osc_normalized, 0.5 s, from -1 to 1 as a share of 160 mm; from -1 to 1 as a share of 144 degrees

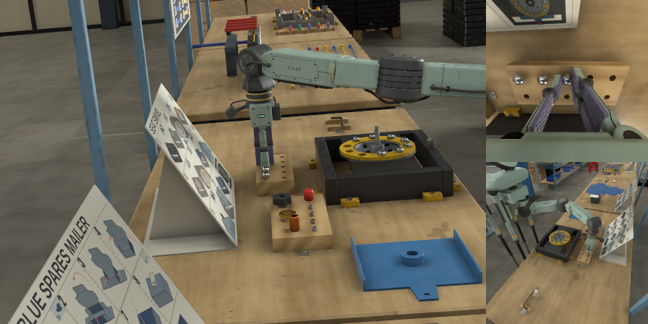R 870 -123 57, 0 0 -100, 0 -100 0, 18. Base. Camera 856 1699 614, 4 -96 -29, -100 -1 -9

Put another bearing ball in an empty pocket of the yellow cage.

[-0.076, 0.030, 0.198, 0.000, 0.000, 0.000, 1.00, 0.000, 0.000, 0.000]
